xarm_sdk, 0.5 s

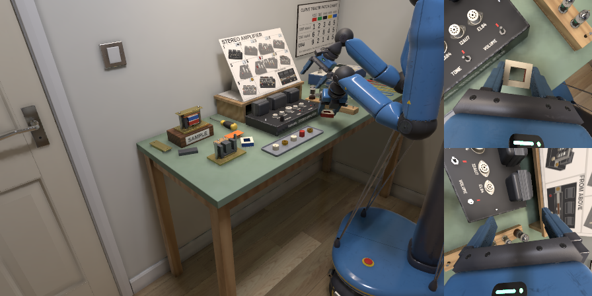R 480 -169 157, 56 7 -83, 80 -29 52, 94. L 364 -44 55, 32 -46 -83, -90 -41 -11, 53. Base. Camera 93 1200 538, 50 -73 -47, -85 -53 -7
right.set_servo_cartesian([480.4, -169.1, 157.1, 147.7, -12.6, 78.0])
right.set_gripper_position(850)
left.set_servo_cartesian([363.7, -43.7, 54.8, -172.1, -33.2, -69.8])
left.set_gripper_position(481)
base.move(0.0, 0.0, 0.0)

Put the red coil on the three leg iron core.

right.set_servo_cartesian([480.3, -168.8, 157.2, 147.7, -12.6, 78.0])
left.set_servo_cartesian([384.6, 16.2, 77.0, -153.6, -17.4, -100.2])
left.set_gripper_position(392)
